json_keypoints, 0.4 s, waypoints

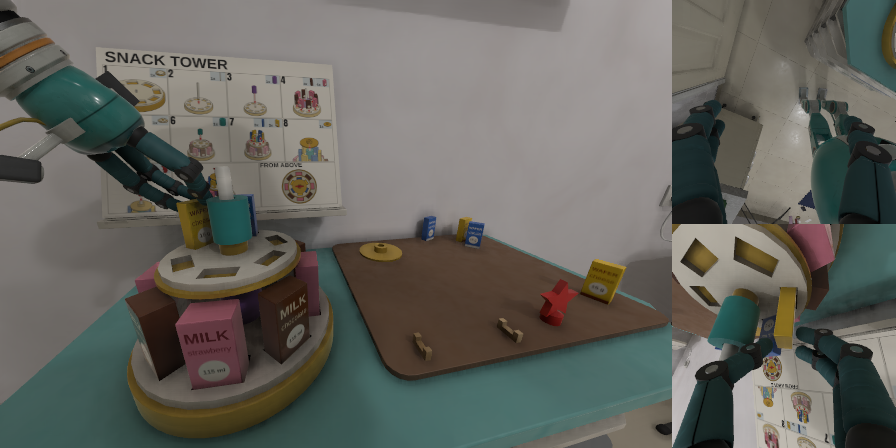R 531 -64 207, 24 -60 -76, 85 51 -13, 24, tips 0 -21 145, 12 21 147, -12 20 147. L 312 325 322, 0 0 -100, 0 -100 0, 126, tips 0 75 145, 12 -74 147, -12 -74 147. Base. Head -35 18. Camera 185 -53 264, 78 -54 -31, -57 -82 0
{"right": {"points": [501.4, 8.1, 298.8, 512.1, -75.1, 210.1, 549.2, -52.6, 204.3], "thumb": [0.0, -20.6, 145.3], "index": [11.5, 20.7, 146.7], "middle": [-11.5, 19.9, 146.9]}, "left": {"points": [312.0, 325.5, 442.3, 312.4, 252.3, 322.4, 312.1, 398.4, 322.2], "thumb": [0.0, 75.1, 145.4], "index": [11.5, -74.1, 146.5], "middle": [-11.5, -74.1, 146.5]}, "base": [0.0, 0.0, 0.000], "head": [-0.607, 0.314]}

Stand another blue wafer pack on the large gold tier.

{"right": {"points": [486.2, -72.8, 338.2, 493.7, -157.8, 246.4, 549.2, -111.6, 237.0], "thumb": [0.0, -36.8, 145.9], "index": [11.5, 33.7, 146.8], "middle": [-11.5, 33.9, 146.9]}, "left": {"points": [311.7, 325.4, 442.3, 312.2, 252.2, 322.4, 311.8, 398.3, 322.2]}, "base": [-0.1, 0.0, 0.000], "head": [-0.605, 0.314]}
